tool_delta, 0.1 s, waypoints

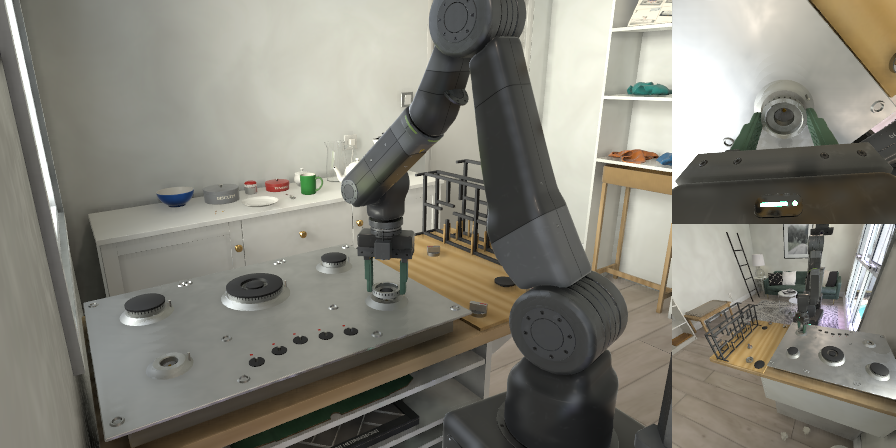R 90 440 953, 0 100 -1, 96 0 -27, 59. Base. Camera 519, -1 30 95, 100 4 0

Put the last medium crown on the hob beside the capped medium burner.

R500500506500501500489 B500500500
